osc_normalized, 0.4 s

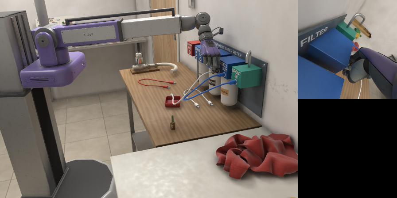R 823 -98 993, 3 0 -100, 21 -98 0, 7, tips 15 39 121, 23 62 123, 6 60 123, -8 29 64, -17 31 57. Base. Camera 639 -1327 1415, -9 91 -41, 100 7 -6

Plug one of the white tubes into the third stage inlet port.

[0.020, 0.014, -0.001, 0.000, 0.000, 0.000, 1.00, 0.000, 0.000, 0.000, -0.001, -0.006, -0.005, 0.000, 0.000, 0.000, 0.000, 0.000, 0.000, 0.000, 0.000, 0.000, 0.000, 0.000, 0.000]
